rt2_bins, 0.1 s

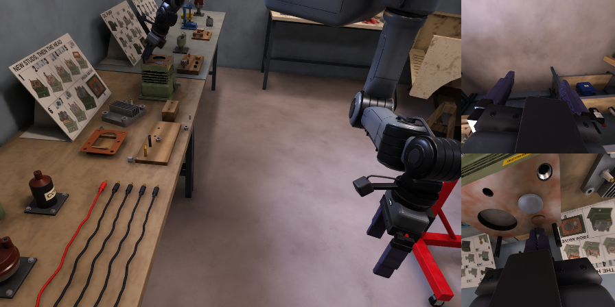R 76 -752 181, 28 -42 -86, 83 56 0, 7. L 361 441 193, 12 -4 -99, 87 48 9, 94. Base. Camera 880 488 673, -63 -54 -57, -69 72 8

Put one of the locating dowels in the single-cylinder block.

0 128 128 127 128 128 128 254 128 128 128 128 128 128 0 128 128 128
